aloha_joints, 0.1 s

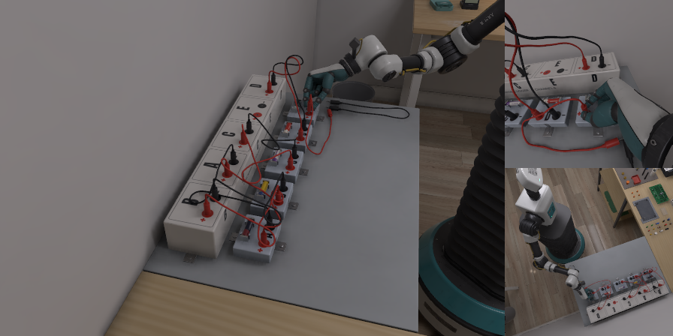R joints 9 33 99 7 -53 91, 566 -438 878, 65 31 -69, 44 -90 0, 1, tips 16 36 125, 16 59 127, 7 45 64, -10 43 56, -22 42 51. Torso joints 314. Base. Camera 1333 447 1576, -42 -66 -63, -84 55 -2
[0.165, 0.575, 1.728, 0.123, -0.924, 1.589, 0.01, 0.016, 0.036, 0.125, 0.016, 0.059, 0.127, 0.007, 0.045, 0.064, -0.010, 0.043, 0.056, -0.022, 0.042, 0.051, 0.314, 0.000, 0.000, 0.000]

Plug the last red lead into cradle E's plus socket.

[0.163, 0.576, 1.729, 0.123, -0.923, 1.590, 0.00, 0.016, 0.046, 0.122, 0.018, 0.049, 0.123, 0.006, 0.045, 0.063, -0.010, 0.042, 0.056, -0.021, 0.041, 0.052, 0.314, 0.000, 0.000, 0.000]
